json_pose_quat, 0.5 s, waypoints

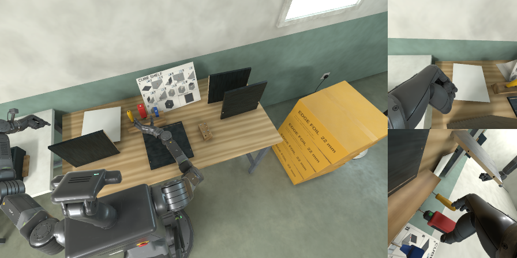R 629 -148 918, 100 1 0, -1 100 0, 81, tips 15 -1 125, 20 95 127, 4 95 125, -12 95 122, -28 96 106. L 642 350 1087, -6 -63 -77, -96 -19 23, 0, tips 21 -44 80, 18 -45 124, 6 -44 75, -10 -40 66, -22 -38 60. Base. Camera -184 -247 2033, 49 -15 -86, -31 -95 -2
{"right": {"position": [0.629, -0.148, 0.918], "rotation": [0.706, -0.005, 0.708, 0.005], "gripper": 0.081, "thumb": [0.015, -0.001, 0.125], "index": [0.020, 0.095, 0.127], "middle": [0.004, 0.095, 0.125], "ring": [-0.012, 0.095, 0.122], "little": [-0.028, 0.096, 0.106]}, "left": {"position": [0.642, 0.350, 1.087], "rotation": [0.288, 0.750, -0.569, 0.178], "gripper": 0.000, "thumb": [0.021, -0.044, 0.080], "index": [0.018, -0.045, 0.124], "middle": [0.006, -0.044, 0.075], "ring": [-0.010, -0.040, 0.066], "little": [-0.022, -0.038, 0.060]}, "base": [0.000, 0.000, 0.000]}

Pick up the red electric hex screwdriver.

{"right": {"position": [0.656, -0.150, 0.919], "rotation": [0.706, -0.009, 0.708, 0.008], "gripper": 0.083, "thumb": [0.015, -0.001, 0.124], "index": [0.021, 0.098, 0.125], "little": [-0.028, 0.096, 0.107]}, "left": {"position": [0.642, 0.351, 1.087], "rotation": [0.287, 0.750, -0.569, 0.178], "thumb": [0.021, -0.045, 0.080], "index": [0.018, -0.047, 0.124], "middle": [0.006, -0.043, 0.075]}}
